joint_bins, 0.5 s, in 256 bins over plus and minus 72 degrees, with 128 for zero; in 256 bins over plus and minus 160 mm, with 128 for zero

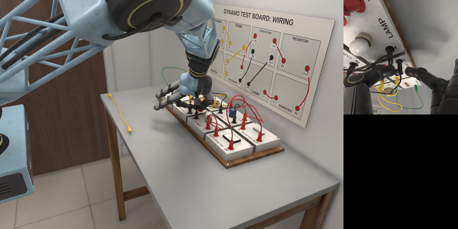R joints 46 58 69 108 133 -42 68, 727 119 71, 12 41 -90, -87 47 10, 20, tips 0 -24 159, 30 125 157, 0 20 160, -30 124 157. Torso joints 480. Camera 241 -652 503, 42 79 -46, 89 -46 0

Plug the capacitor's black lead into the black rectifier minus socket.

128 128 129 128 129 127 128 21 128 132 127 128 128 128 128 124 128 128 128 128 128
